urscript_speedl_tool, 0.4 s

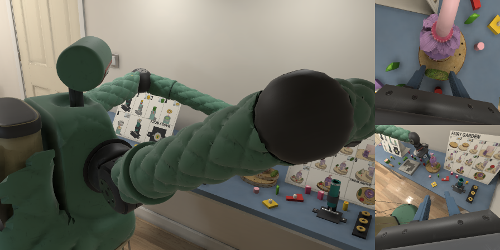R 434 406 932, -8 69 71, 99 0 12, 35. L 301 729 1428, 26 94 -21, -61 -1 -79, 57. Base. Camera 795, 1 36 93, 100 -2 0

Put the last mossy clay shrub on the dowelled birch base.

speedl(in_tool([0.000, 0.000, 0.000, 0.00, 0.00, 0.00]), a=5) # right
rq_move(174) # right
speedl(in_tool([-0.005, 0.000, 0.001, 0.00, 0.00, 0.00]), a=5) # left
rq_move(129) # left
set_base([0.000, 0.000, 0.000])
